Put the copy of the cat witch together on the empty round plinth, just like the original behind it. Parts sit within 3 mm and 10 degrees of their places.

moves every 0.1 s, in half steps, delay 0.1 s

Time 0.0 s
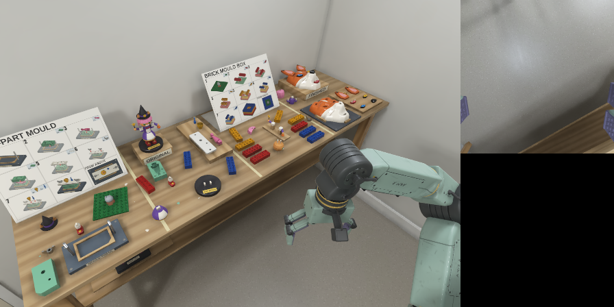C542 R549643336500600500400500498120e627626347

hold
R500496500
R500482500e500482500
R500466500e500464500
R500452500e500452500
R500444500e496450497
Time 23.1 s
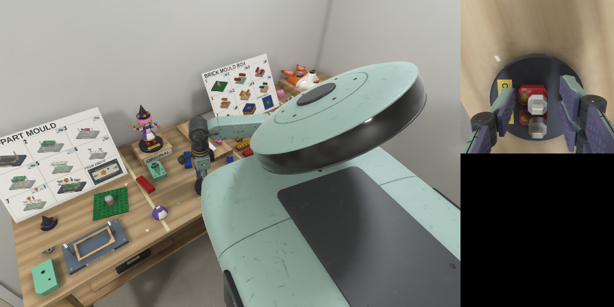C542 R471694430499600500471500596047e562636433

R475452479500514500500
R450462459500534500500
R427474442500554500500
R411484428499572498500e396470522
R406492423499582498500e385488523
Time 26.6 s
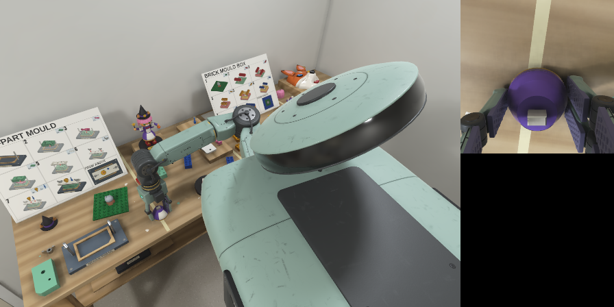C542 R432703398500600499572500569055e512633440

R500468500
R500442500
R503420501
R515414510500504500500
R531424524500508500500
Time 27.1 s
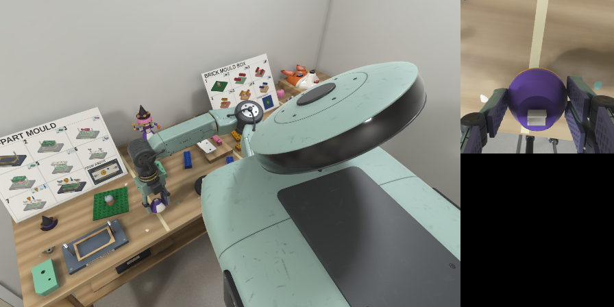C542 R432690398500600499572501569055e513628438

R554444541500514500500e570484499
R574466558500522500500e595496499
R589484568500530500500e611502495
R594494572501534497500e617506489
R596498573501534497500
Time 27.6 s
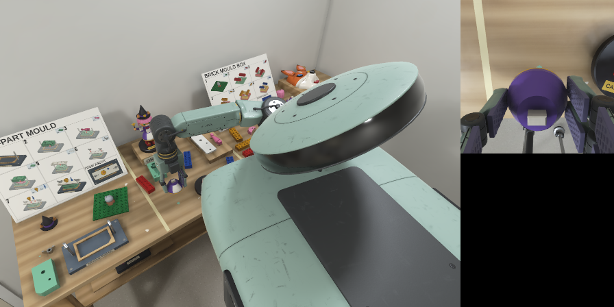C542 R449679412499600500584501554055e534624437

R597502575501534497500
R590508570502530499500
R578516560500524500500
R555524543500514500500
R531532524501508497500
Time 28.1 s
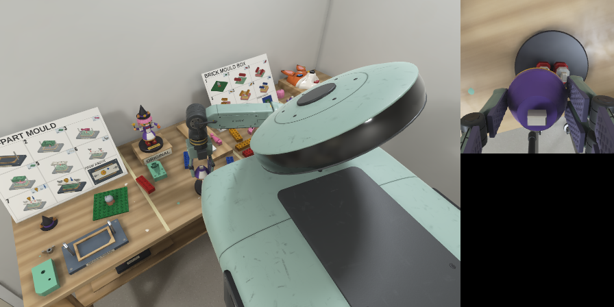C542 R472681429499600500595501530055e561627431

R512532509
R504518503
R500506500
R500500500
hold
R500500500
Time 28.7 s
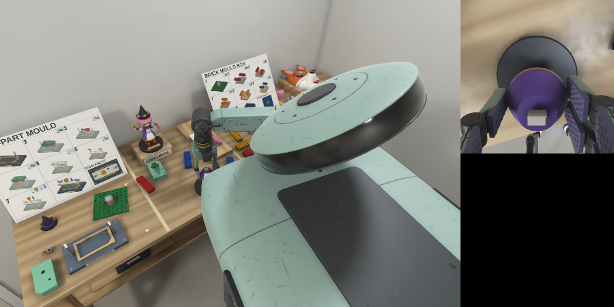C542 R475686431500600500596500528055e565630430

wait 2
R500502500498500501500
R499506503
R499510503496500502500
R499510503
R500510500
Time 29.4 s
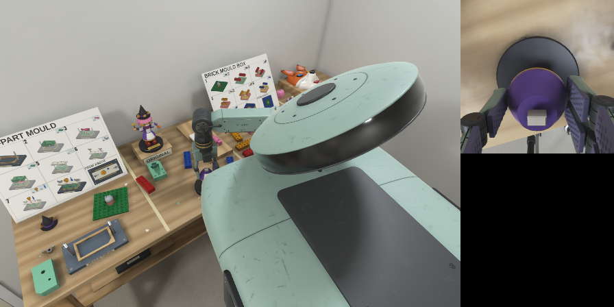C542 R475688432499600499596501529055e565631430

R500508500
R500508500
R500508500
R502510499
R500508500
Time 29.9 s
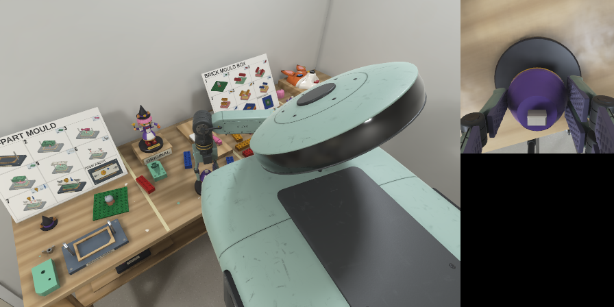C542 R475690432499600498596501529055e565632430

R500506500
hold
hold
R500502500500500500512
hold
hold
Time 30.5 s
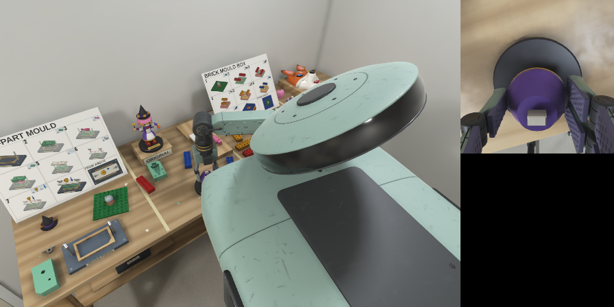C542 R475691432499600499596501528055e565632430

hold
hold
hold
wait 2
R500490500
R501472502
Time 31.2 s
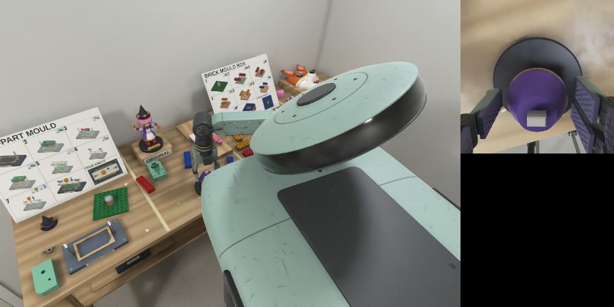C542 R475691432499600499596501529067e565633430

R507460512500512500500
R514456534500536500500
R523458556500564500500e515472481
R527464567500586500500e515468478
R530470572502600499500e513474482
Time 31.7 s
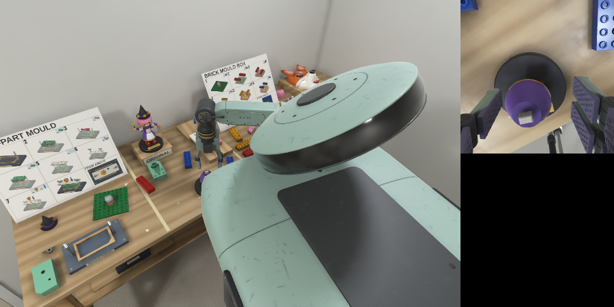C542 R478681440499600499600501497067e567627427

R529474571502604499500e507492492
R529474571502606499500e505490493
R529476571500606500500e501486493
R529476571502602499500e497496499
R530480568501592497500e495498503
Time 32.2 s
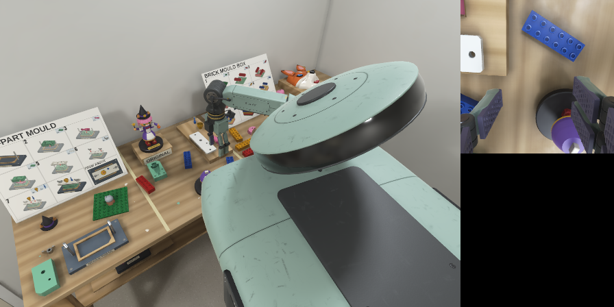C542 R486674459499600500556500417067e569623424

R524486562500574500500
R519498547500550500500
R513506529502528499500
R505506513
R502502504502502499500
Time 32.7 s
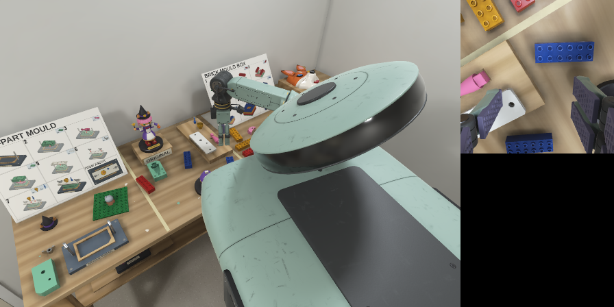C542 R491673471500600500510500400067e568622425

hold
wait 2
B501497500
B503494500
B505490500
B506487500
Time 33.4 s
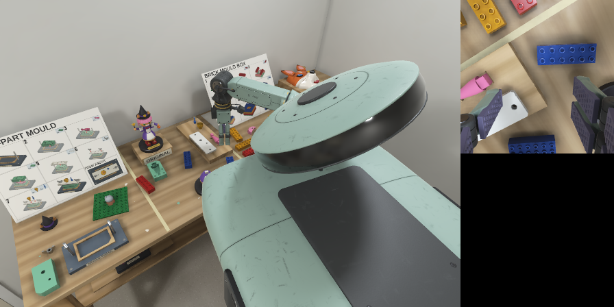C542 R492673472500600501510501400067e569622425

B508483500
B509480500
B511477500
B512474500
B514472500
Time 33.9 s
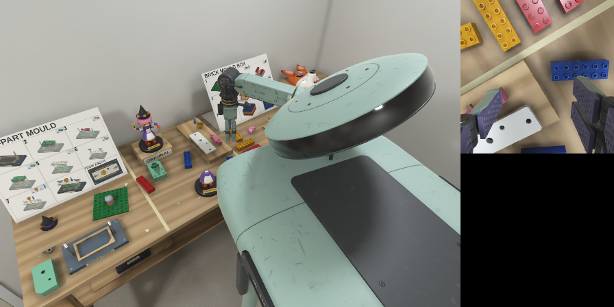C542 R499673479500600501510501400067e576622433

B515469500
B517466500
B518464500
B519462500
B519460501
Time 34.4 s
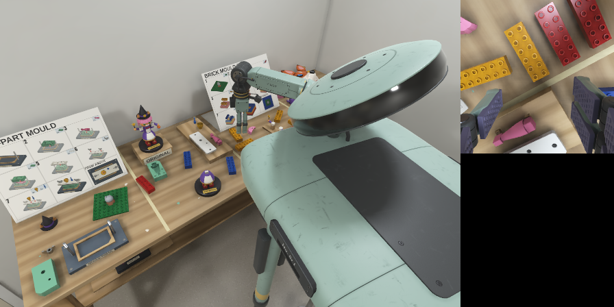C542 R511673493500600501510501400067e588622446

B520458501
B521456500
B522455500
B522454500
B522454500
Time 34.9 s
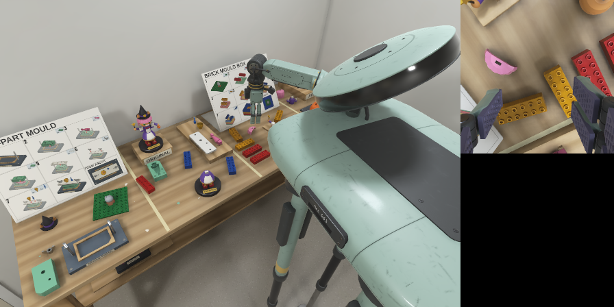C542 R528673511500600501510501400067e605622464

B522454500
B523452500
B524452500
B523453500
B523453501
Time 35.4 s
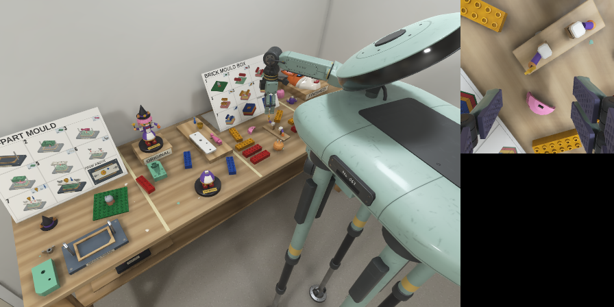C542 R546673531500600501510500400067e623622484

B522454501
B521456500
B521457500
B520458500
B520460500
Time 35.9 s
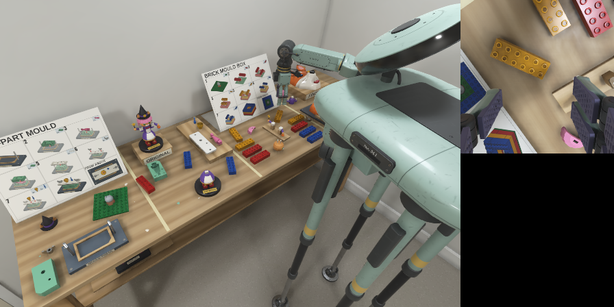C542 R563673550500600501510501400067e640622504

B519462500
B517465500
B516466501
B515469500
B514471500
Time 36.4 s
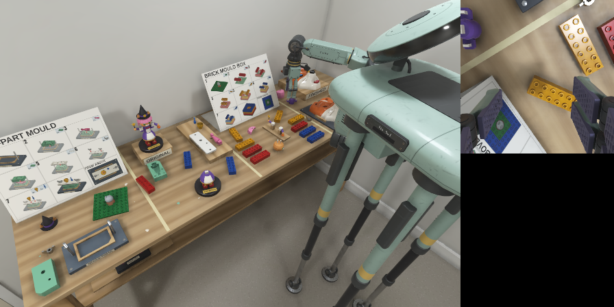C542 R578673566500600501510501400067e655622520

B512475500
B511478500
B509481500
B508484500
B506487500
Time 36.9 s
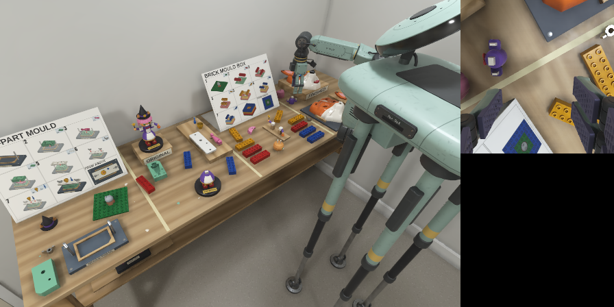C542 R587673576500600501510501400067e665622530

B505490500
B503494500
hold
hold
hold
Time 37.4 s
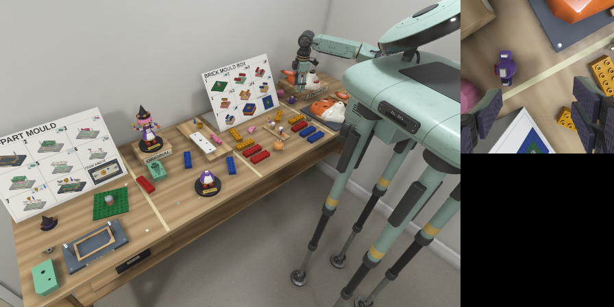C542 R591673580500600501510501400067e668622534

R499508519500500500479
R497518540
R495536557500502500500
R494550560500502500500
R495556546
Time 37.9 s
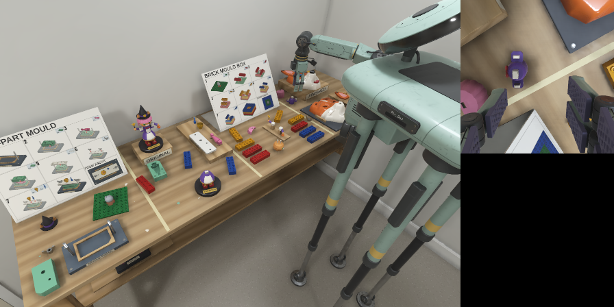C542 R590677587500600500509500400054e665624537

R498550522
R499530507
R500512500
hold
hold
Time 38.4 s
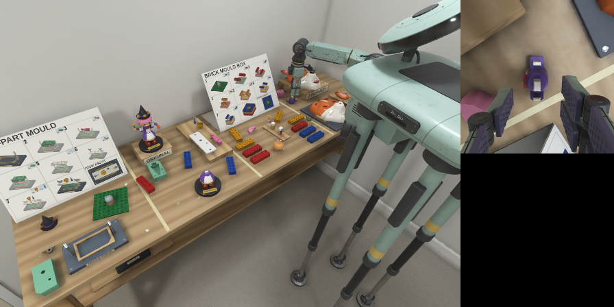C542 R589686593500600500509500400046e662630540

hold
hold
R501518502498502501500
R501536502
R501554502
R500560500
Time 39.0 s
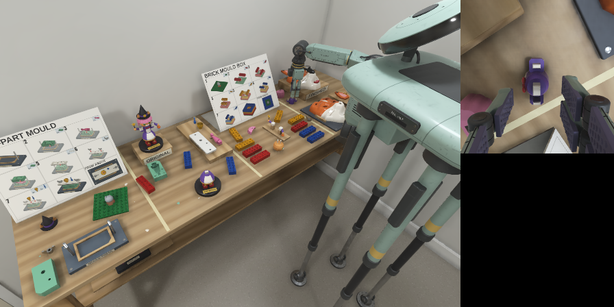C542 R590690593500600500508500400046e663631540

R502556499
R500540500
R500520500
hold
R500500500
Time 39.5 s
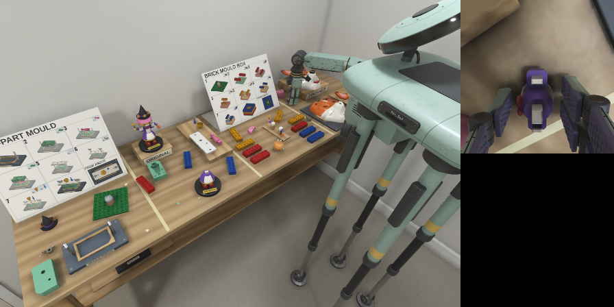C542 R590702593500600499508500400046e664637542

hold
R500500500500500500477
hold
hold
hold
hold
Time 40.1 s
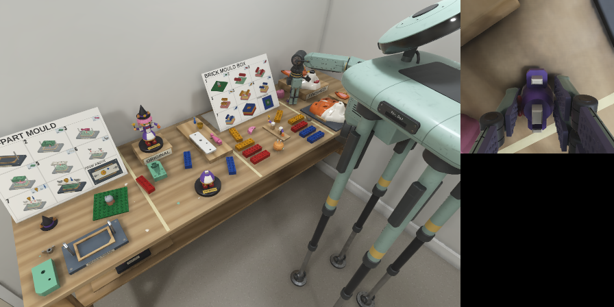C542 R590702593500600500508500400030e664637542

hold
hold
hold
R500496500
R500476500
R500450500
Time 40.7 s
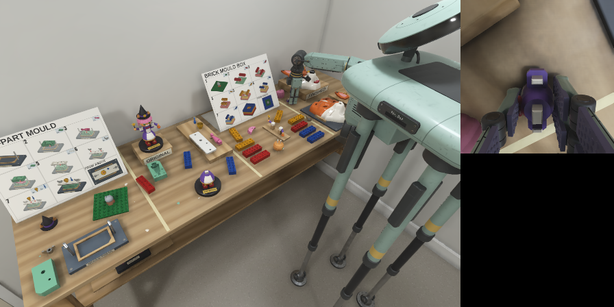C542 R590701593500600500508500400030e664636541

R499422498
R493410490500498500500e492464493
R476414468500486500500
R458432443500474500500
R442458418499462498500
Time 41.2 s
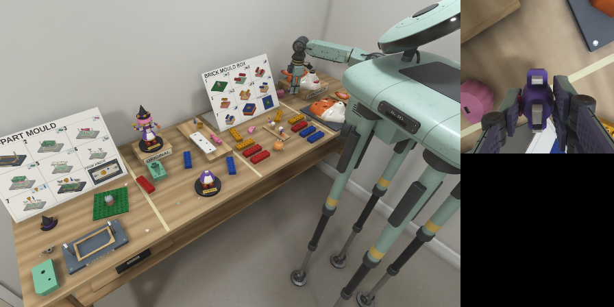C542 R586681589499600500514500401030e662628540

R431478403499454498500
R424490393498448501500
R422494390498444501500
R423494392498438501500
R423494392498434501500e447502520
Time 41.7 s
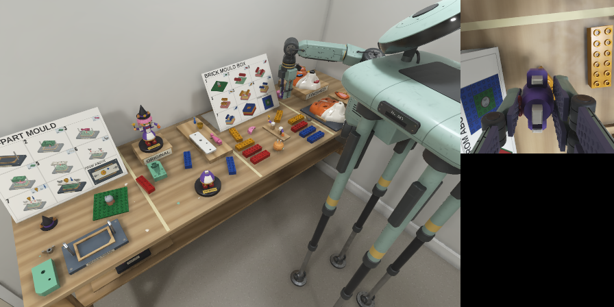C542 R568676563500600500555500417030e657624540

R424494393498434501500e439506522
R423494392500432500500e428508523
R426494392500432500500
R423494392498428501500
R424496393497426499500
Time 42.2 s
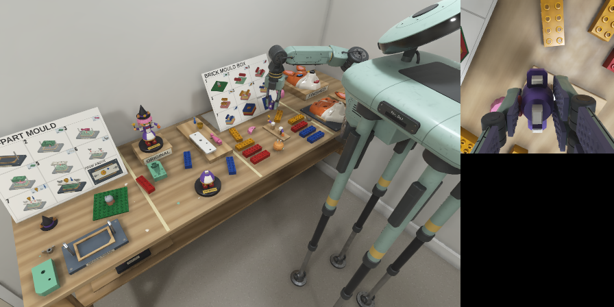C542 R549675535500600501593500464030e640624545

R425496395498426501500
R424494393498426501500
R424494393498424501500
R425494395500426500500e383510486
R425494395499426503500
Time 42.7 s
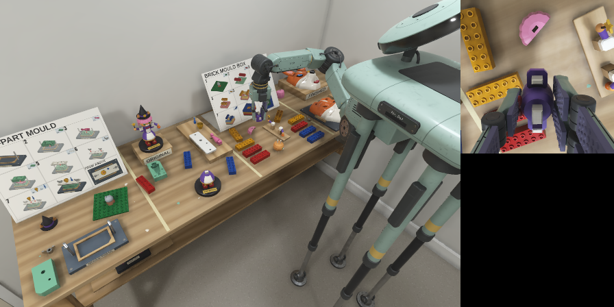C542 R529673507501600500595499531030e613624546

R426494392499426503500
R425494391498426501500
R424494393500428500500
R425494395499432503500
R425494395499434503500
